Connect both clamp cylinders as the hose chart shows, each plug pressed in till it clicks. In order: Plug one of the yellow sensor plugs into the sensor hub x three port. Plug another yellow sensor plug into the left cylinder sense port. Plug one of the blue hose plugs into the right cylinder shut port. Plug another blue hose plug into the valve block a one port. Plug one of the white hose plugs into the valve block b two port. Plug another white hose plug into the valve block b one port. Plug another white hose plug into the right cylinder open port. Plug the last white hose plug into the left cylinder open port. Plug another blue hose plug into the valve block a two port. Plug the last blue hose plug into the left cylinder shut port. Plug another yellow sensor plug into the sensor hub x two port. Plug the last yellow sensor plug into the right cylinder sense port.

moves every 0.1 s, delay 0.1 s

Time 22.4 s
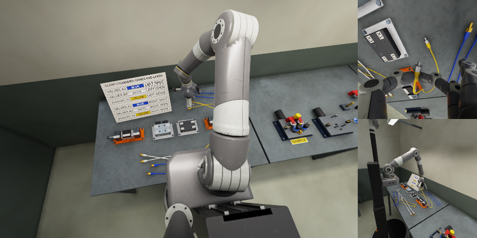C562 R530710391525596491522504598006t500482657i530601674m500512659r470595676e542564348 E493562

R491498490492527489500
R491499488491527490500e488524512
R492500486490527491500e493525512
R492501483489527492500e496526512
R492502482488527493500e501527512
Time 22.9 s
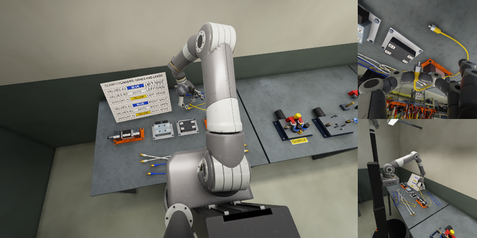C562 R525708384531585459573506568006t500482657i530601674m500512659r470595676e533575354 E493562

R493503480487527495500
R494504478487527497500
R495504476487527498500
R495505475486528499500
R496506473486528501500
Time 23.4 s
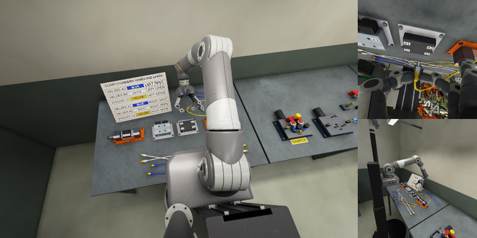C562 R520709372508570429597509521006t500482657i530601674m500512659r470595676e538588359 E493562

R497508471487527503500
R497511469487527504500t500512494m500481489
R497515468488526505500e542518499
R498522473492520504500e535521499
R499527481496512503500e521522500
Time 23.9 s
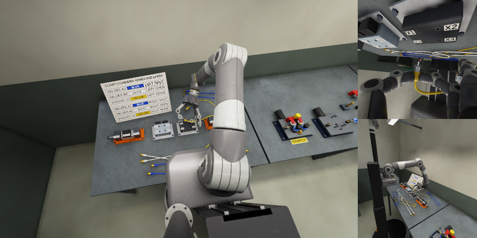C562 R516714356466549420594512467006t500482657i530601674m500512659r470595676e556597360 E493562

R500525489e509522502
R500519496500501500500
R500510500
R500503500t500510496i500499500m500485492r500499501
Rt500506498i500498501m500490496r500497501
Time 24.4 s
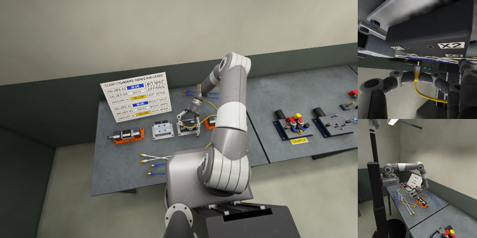C562 R516725350456545422589512457006t500483657i530601674m500512659r470595676e561606361 E493562

Rr500498501
Ri500498501
R501500500500501500500i500499500r500501500
R501502502500503500500
R501504503500505500500i500499500
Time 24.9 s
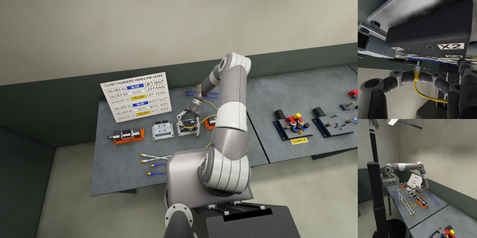C562 R516725350456545422589513457007t500482658i530598675m500512660r470593677e561606361 E493562

R502505503500505499500i500497501
R502505503500505499500
R501505502
R500505501500501500500
R500505501
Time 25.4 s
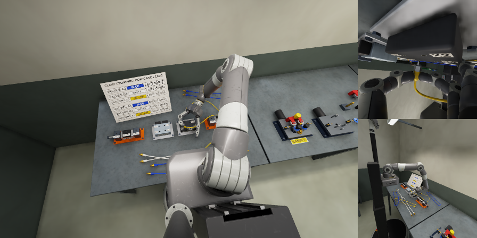C562 R516728352450545426586512450007t500482658i530596676m500512660r470594677e563608360 E493562

R501505501t500507496i500499500m500489494r500501499
R502504501t500509496m500487493
R502503503t500510495m500485491
R503502504t500511494m500483490
R504502505t500512493m500481488
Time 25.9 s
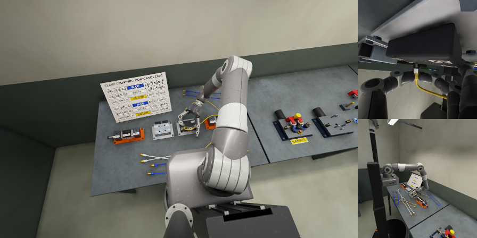C562 R516729353450545426585512449006t500483658i530594676m500512660r470594676e563610361 E493562

R504502505t500514492m500479486
R504502504
hold
R502502501
hold
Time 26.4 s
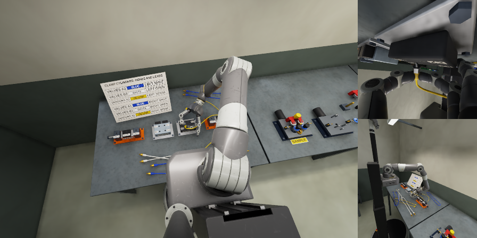C562 R518729355450545426585512449006t500483658i530594676m500512661r470595676e564611361 E493562

hold
hold
hold
hold
hold
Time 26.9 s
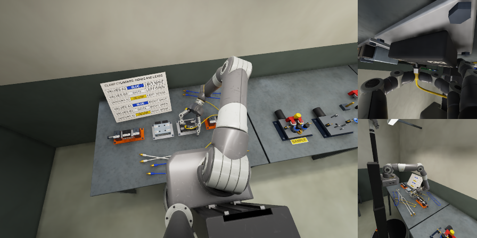C562 R518729355450545426585512449006t500483658i530594676m500512661r470595676e564611361 E493562

hold
hold
hold
hold
hold
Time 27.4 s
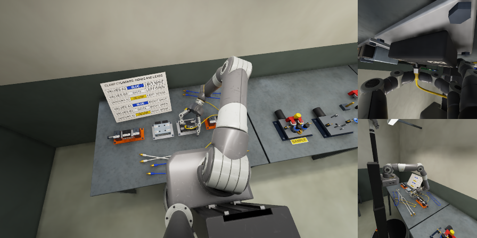C562 R518729355450545426585512449006t500483658i530594676m500512661r470595676e564611361 E493562

hold
hold
hold
hold
hold
